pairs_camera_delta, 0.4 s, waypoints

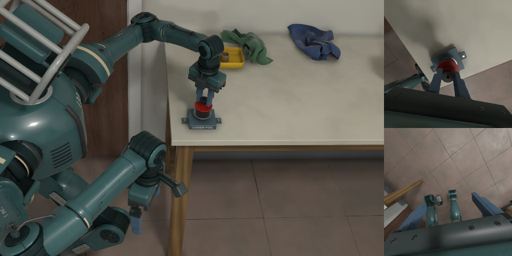R -107 190 1211, -8 70 71, -30 66 -69, 110. L 40 -91 1665, -8 70 71, 82 44 -35, 27. Base. Camera 1205, 8 -70 -71

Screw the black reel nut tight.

R: position x=+0 y=+0 z=+0 | L: position x=-1 y=+0 z=+0 rotation rx=-4.0 ry=+38.6 rz=+39.2 grip=-4 | base forward=+0 left=+0 turn_left=+0.0
